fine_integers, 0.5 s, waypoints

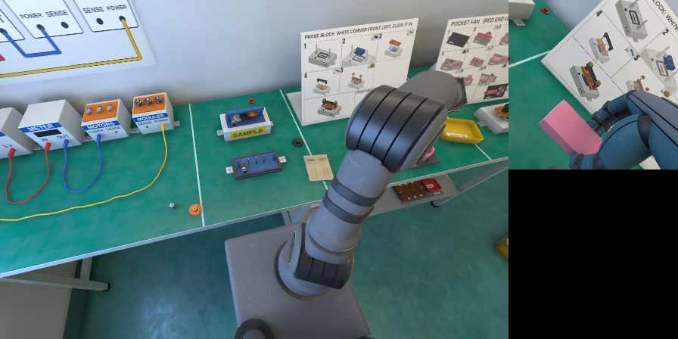R 379 -319 114, -1 1 -100, 100 1 -1, 31, tips 13 18 104, 17 61 105, 3 61 105. Base. Camera 7 142 601, 52 -13 -84, -23 -97 0
37902,-31881,11394,-22023,-22206,33,3111,1266,1768,10426,1734,6128,10498,315,6149,10525,0,0,0

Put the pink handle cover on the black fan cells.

32121,-39933,6655,-21840,-22401,18,1661,1385,3092,10098,1705,5209,10320,342,5546,10336,21,17,0
